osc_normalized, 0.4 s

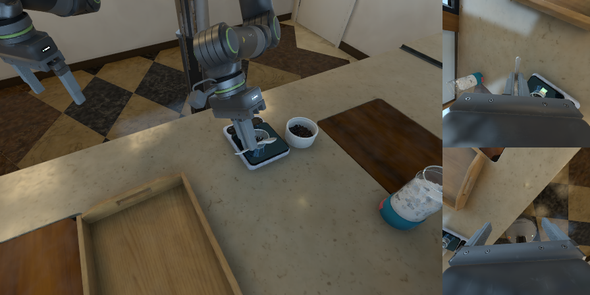R 599 14 232, 0 0 -100, 0 -100 0, 110. L 533 438 146, 24 43 -87, -32 -81 -49, 7. Camera 856 505 528, -59 -25 -77, -35 94 -3

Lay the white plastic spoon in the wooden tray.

[0.000, 0.000, 0.000, 0.000, 0.000, 0.000, -1.00, 0.207, -0.176, -0.025, 0.045, 0.208, -0.508, 1.00]
